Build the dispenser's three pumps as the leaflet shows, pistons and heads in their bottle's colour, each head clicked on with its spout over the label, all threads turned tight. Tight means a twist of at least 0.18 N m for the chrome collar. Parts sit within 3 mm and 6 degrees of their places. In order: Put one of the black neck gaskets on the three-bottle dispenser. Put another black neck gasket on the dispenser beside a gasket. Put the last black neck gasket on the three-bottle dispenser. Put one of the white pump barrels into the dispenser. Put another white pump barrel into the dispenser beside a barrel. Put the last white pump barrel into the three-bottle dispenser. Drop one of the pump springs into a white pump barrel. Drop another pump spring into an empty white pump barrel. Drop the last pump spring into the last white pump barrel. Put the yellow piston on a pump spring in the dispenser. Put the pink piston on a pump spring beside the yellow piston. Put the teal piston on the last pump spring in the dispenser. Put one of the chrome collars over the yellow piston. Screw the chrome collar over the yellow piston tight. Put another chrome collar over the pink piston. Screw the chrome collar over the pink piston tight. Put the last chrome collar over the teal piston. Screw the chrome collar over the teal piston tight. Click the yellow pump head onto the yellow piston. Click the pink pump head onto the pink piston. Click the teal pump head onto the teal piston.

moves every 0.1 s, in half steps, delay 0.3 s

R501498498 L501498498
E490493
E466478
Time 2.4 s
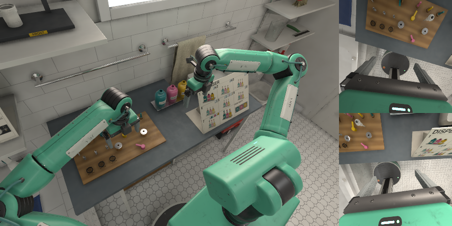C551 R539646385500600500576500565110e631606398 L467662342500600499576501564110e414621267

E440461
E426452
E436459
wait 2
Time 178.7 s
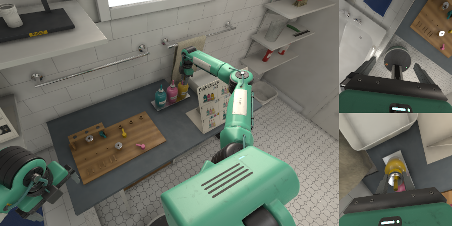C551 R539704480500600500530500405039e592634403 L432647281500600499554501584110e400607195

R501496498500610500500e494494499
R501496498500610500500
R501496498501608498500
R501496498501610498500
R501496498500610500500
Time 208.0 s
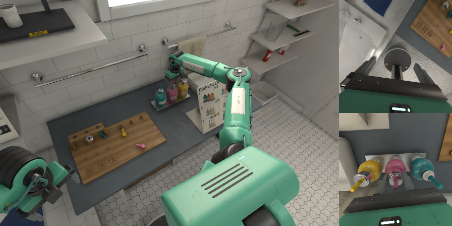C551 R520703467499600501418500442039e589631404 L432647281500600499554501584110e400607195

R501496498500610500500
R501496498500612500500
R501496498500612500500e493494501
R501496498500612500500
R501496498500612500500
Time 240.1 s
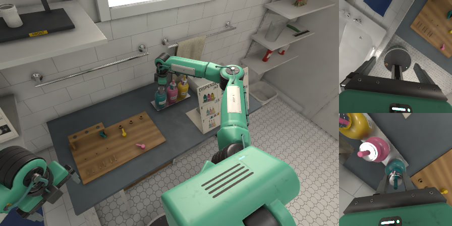C551 R502702454500600500495500400039e580630406 L432647281500600499554501584110e400607195

R498496499502610501500
R498496499502610501500e493494501
R498496499502612501500
R498496499502612501500
R498496499502612501500
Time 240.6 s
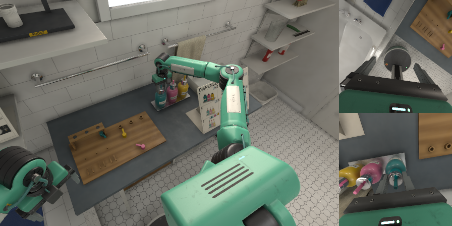C551 R501702454500600500417500444039e580629406 L432647281500600499554501584110e400607195

R498496499502612501500e489496503
R500496500502610501500
R500496500500610500500
R500496500500612500500
R500496500503612499500e487492502
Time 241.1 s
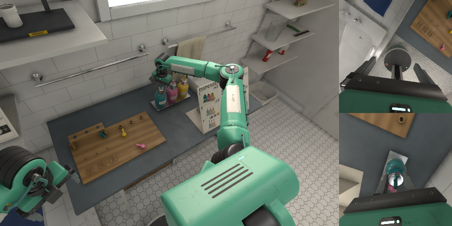C551 R501702454499600500409500542039e580629406 L432647281500600499554501584110e400607195

R501496498501610498500
R501496498500610500500
R501496498502584501500
R501496498500540500500
hold
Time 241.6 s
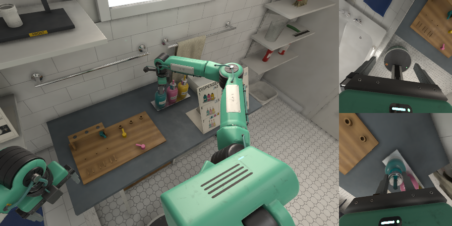C551 R501702454500600500499500600039e579627406 L432647281500600499554501584110e400607195

hold
R501496498500500500510
R501496498500500500508
hold
hold
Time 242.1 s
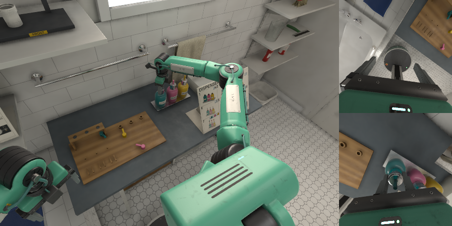C551 R501702455500600500527500596039e579628406 L432647281500600499554501584110e400607195

hold
R500496496502470501500
R500496496502426501500e495498502
R502498496500398500500
R501498498500390500500
R501498498500390500500
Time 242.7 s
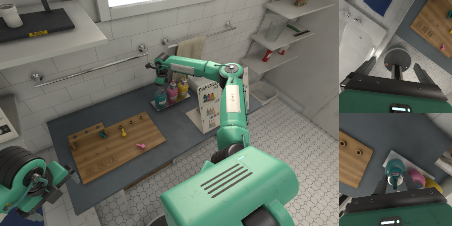C551 R501702455499600500519500598047e580628406 L432647281500600499554501584110e400607195

R501496498500390500500e496500500
R502496496500388500500
R500496496500388500500
R500498496500388500500
R501498498500390500500e496500500
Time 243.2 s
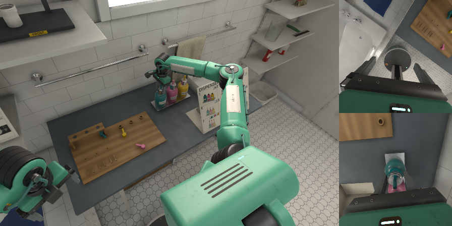C551 R501702455499600500429500570047e580628406 L432647281500600499554501584110e400607195

R501496498500390500500
R499496497502390501500
R499496497502388501500
R502498496500388500500e496498500
R501498498500388500500
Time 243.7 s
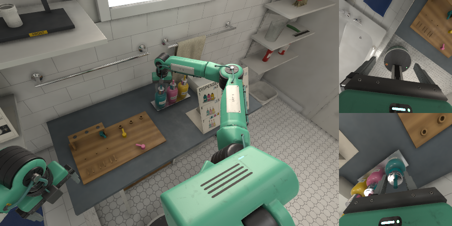C551 R501702455500600500403500475047e580629406 L432647281500600499554501584110e400607195

R501496498500390500500
R502498496500390500500
R502496496500388500500
R501496498500388500500e493496501
R499496497500390500500
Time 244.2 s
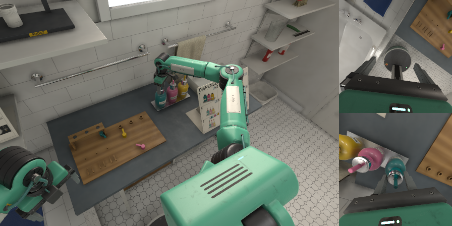C551 R501702455499600500462500407047e580630406 L432647281500600499554501584110e400607195

R499496497500390500500
R502498496500388500500
R501498498500388500500
R499498497500390500500e493498501
R499496497500390500500
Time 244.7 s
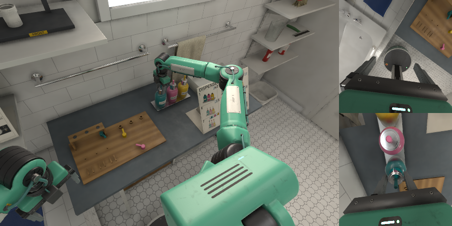C551 R501702455499600500567500426047e580630406 L432647281500600499554501584110e400607195

R499496497500388500500
R502498496500388500500
R501496498500390500500
R502496496500418500500e496496500
R501498498500462500500
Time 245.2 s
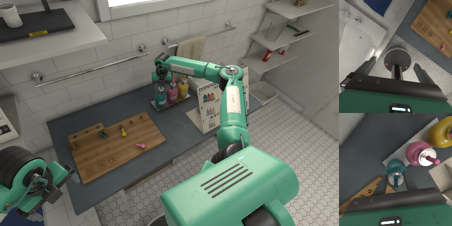C551 R501702455499600500598501520047e580631406 L432647281500600499554501584110e400607195

R499496497
R499496497500500500487
hold
hold
hold
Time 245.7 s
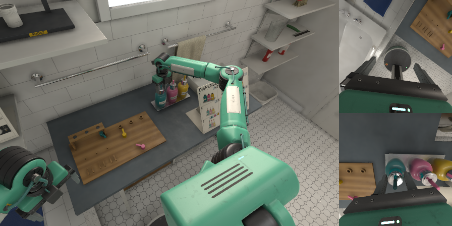C551 R501702455499600500571501570047e580631406 L432647281500600499554501584110e400607195

hold
R502498496502528501494
R502498496502572501500
R500498496500602500500
R500498496500610500500
R500498496500612500500e490492501
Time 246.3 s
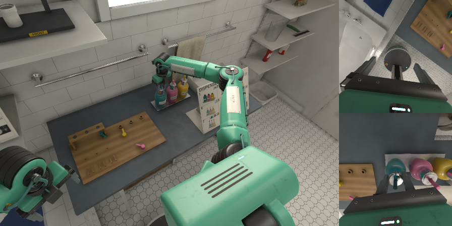C551 R501702455499600500576501565039e580631406 L432647281500600499554501584110e400607195

R500498496500612500500
R500498496500610500500
R498498495500610500500
R497498496500612500500
R497498496500612500500e487494502
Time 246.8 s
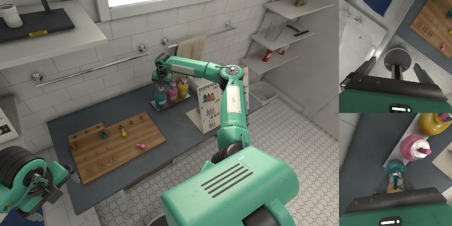C551 R501702455499600500596501472039e580630406 L432647281500600499554501584110e400607195

R497498496500610500500
R497498496500610500500
R496498498500610500500
R496498498500612500500
R496498498502612501500e493494501
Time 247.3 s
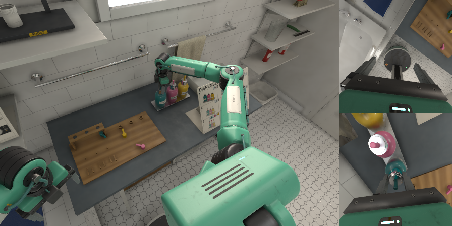C551 R502702455500600500525500403039e580630406 L432647281500600499554501584110e400607195

R496498498501610503500
R498498499502610501500
R497498501502612501500
R497498501502612501500e493494501
R497498501502610501500
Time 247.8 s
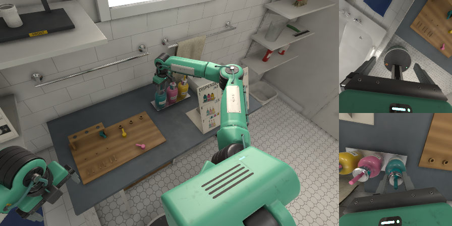C551 R501702454500600500430500428039e580629406 L432647281500600499554501584110e400607195

R497498501502610501500
R499498502503612499500
R500498500503612499500e493494501
R500498500503610499500
R500498500500610500500
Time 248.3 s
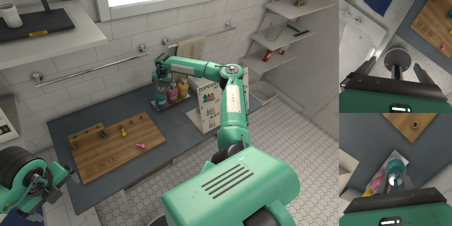C551 R501703454499600499402499522039e580629406 L432647281500600499554501584110e400607195

R500498500500612500500
R501498498500612500500e490494501
R501496498500610500500
R501496498500582500500
R501496498500538500500
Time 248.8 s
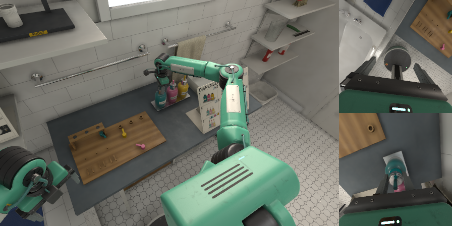C551 R501703454499600500469500595039e579628406 L432647281500600499554501584110e400607195

hold
hold
R501496498500500500510
R501496498500500500508
hold
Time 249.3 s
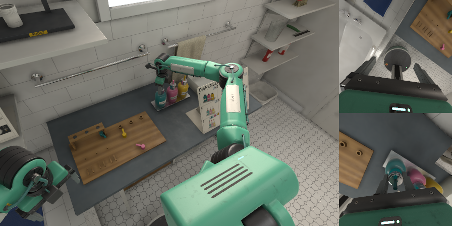C551 R501703455499600500526500597039e579628406 L432647281500600499554501584110e400607195

hold
R502498496500490500500
R502498496500450500500
R502498496500412500500
R499498497502394501500e492500502
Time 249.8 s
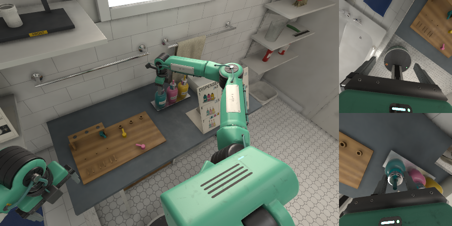C551 R501703455499600500526500597047e579628406 L432647281500600499554501584110e400607195

R499496497502390501500
R500496496500390500500
R502498496500390500500
R501498498500390500500e493498501
R501496498500390500500
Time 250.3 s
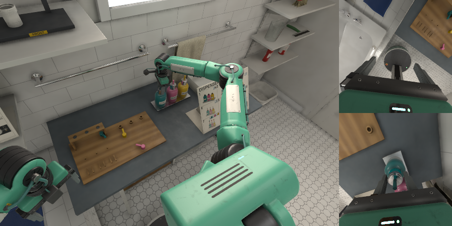C551 R501703455499600500453499588047e580628406 L432647281500600499554501584110e400607195

R499496497500390500500
R502498496502392501500
R501496498502392501500
R501496498500390500500e493498501
R499498497500390500500
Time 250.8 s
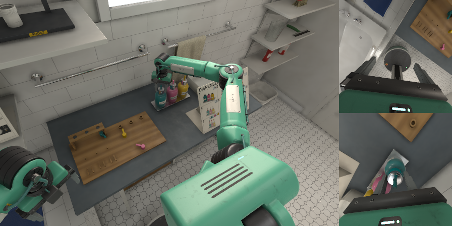C551 R501703454500600500400500506047e579629406 L432647281500600499554501584110e400607195

R499496497500390500500
R502496496500390500500
R502498496500390500500
R502498496500390500500e496496500
R501496498500400500500
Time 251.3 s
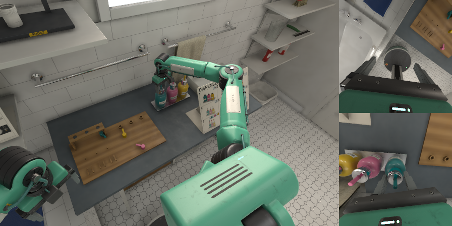C551 R501703455499600500442500419047e580630406 L432647281500600499554501584110e400607195

R499496497500440500500
hold
hold
R501496498500500500487
hold
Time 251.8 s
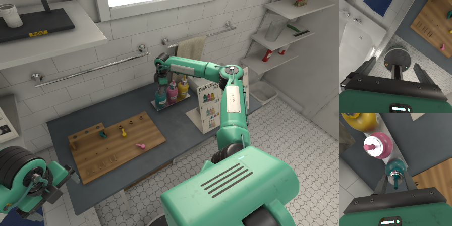C551 R501703455500600500525500403047e580630406 L432647281500600499554501584110e400607195

hold
hold
R501496498502510501494
R501496498502546501500
R501496498502580501500
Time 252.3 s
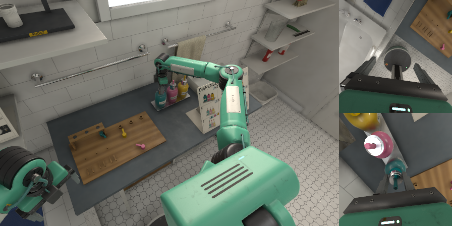C551 R501703454500600500526500403039e580630406 L432647281500600499554501584110e400607195

R501496498502596501500
R501496498503600499500e493494501
R501496498501600498500
R499496497500600500500
R499496497502600501500
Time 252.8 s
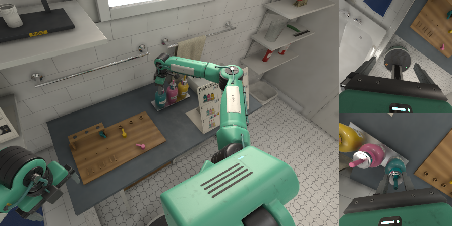C551 R501703454499600500468499405039e580630406 L432647281500600499554501584110e400607195

R499496497502600501500e493492501
R499496497500598500500
R499496497500600500500
R499496497500600500500
R500496496500592500500
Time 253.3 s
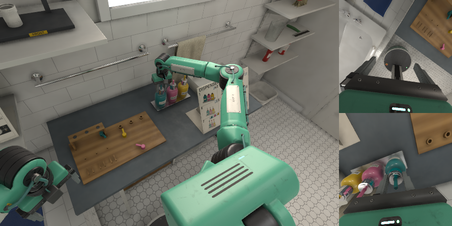C551 R501703455499600500405499468039e580629406 L432647281500600499554501584110e400607195

R499496493500556500500
R498496495500522500500
hold
hold
R499496497500502500511
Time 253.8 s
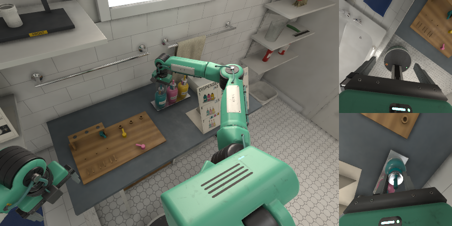C551 R501703454499600500407499536040e580629406 L432647281500600499554501584110e400607195

hold
hold
R501498498
R501492498
R501466498
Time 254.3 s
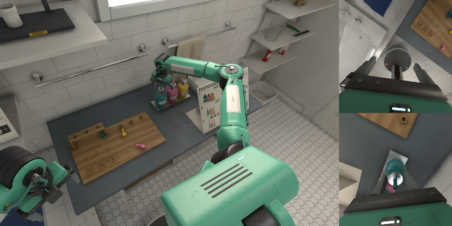C551 R501703454499600500407499537050e580629406 L432647281500600499554501584110e400607195

R498438495500498500486
R490424481500496500500e499476497
R476432464500492500500e495474497
R458470440500484500500
R443512421500478500500
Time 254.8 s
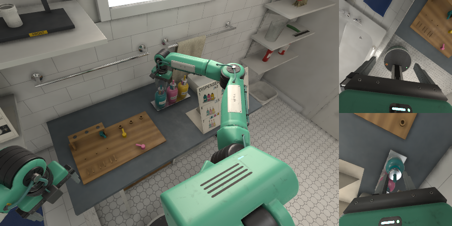C551 R501694454499600500407499537036e580628406 L432647281500600499554501584110e400607195

R436534412501478498500
R436536414500478500500
R438534413500476500500e451498505
R437534411500476500500e445494504
R436534412498478499500e439498503
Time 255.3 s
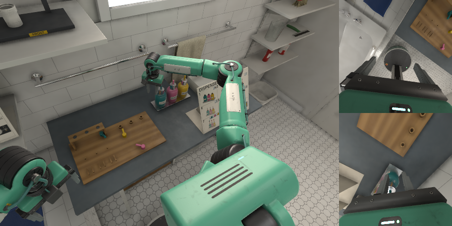C551 R487693436500600500402500521036e577625406 L432647281500600499554501584110e400607195

R436534412497478501500e433502502
R437534415499478502500
R438534413500476500500
R438532413500476500500
R440536414499478502500
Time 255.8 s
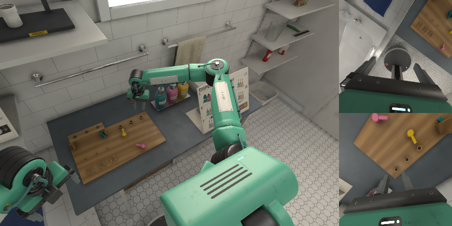C551 R470703413500600499400500500036e562624407 L432647281500600499554501584110e400607195

R444550423499480502500e422516489
R455562436500484500500
R474566460500490500500
R489556483
R500530496
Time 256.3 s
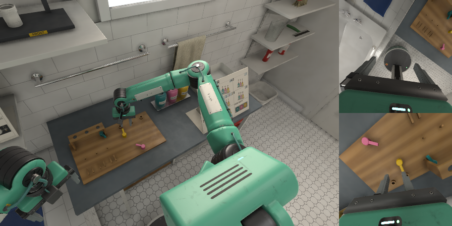C551 R454715392500600499402500480036e543627405 L432647281500600499554501584110e400607195

R501508498
hold
hold
R502514496499498502500
R502530496
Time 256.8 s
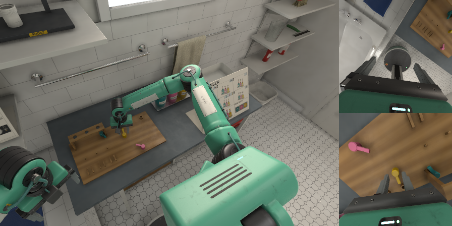C551 R452725388500600499403500477036e536632404 L432647281500600499554501584110e400607195

R504534497
R501528498502500501500
R501518498
R501504498
hold
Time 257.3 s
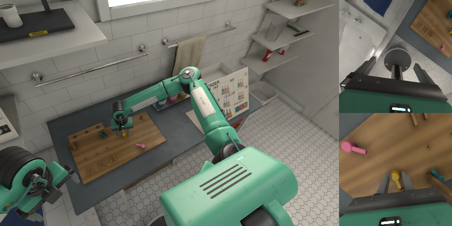C551 R452731388500600499403499476036e535635404 L432647281500600499554501584110e400607195

R503496499500500500464
hold
R501498498
hold
hold
